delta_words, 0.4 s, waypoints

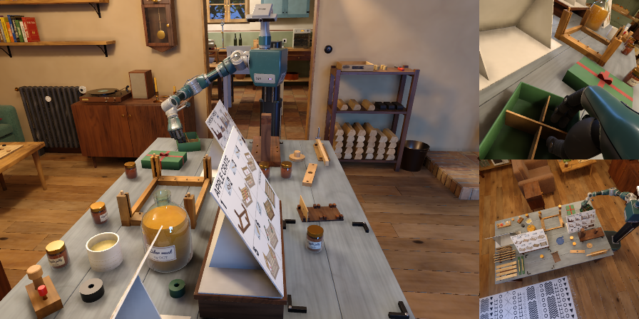R -322 610 1674, 27 96 -2, 13 -6 -99, 20, tips 15 30 124, 23 65 125, 6 64 125, -10 41 64, -21 39 58. Base. Camera 656, -1 40 92, 100 1 0

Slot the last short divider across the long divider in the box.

R right 25 up 146 near 4 cw 14 close 1t499499500i500500500m500500500r500499502l500500501
